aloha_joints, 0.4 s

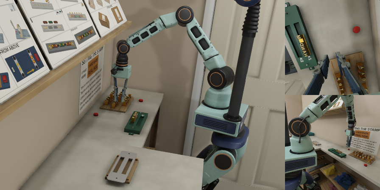R joints 14 39 36 96 -26 54 109, 532 107 923, -1 0 -100, 98 22 -1, 24. Torso joints 346. Base. Camera -293 1864 1665, 34 -87 -35, -91 -40 10
[0.245, 0.674, 0.625, 1.684, -0.457, 0.949, 1.901, 0.17, 0.346, 0.000, 0.000, 0.000]

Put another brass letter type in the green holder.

[0.245, 0.895, 0.578, 1.298, -0.498, 1.098, 1.738, 0.17, 0.346, 0.000, 0.000, 0.000]
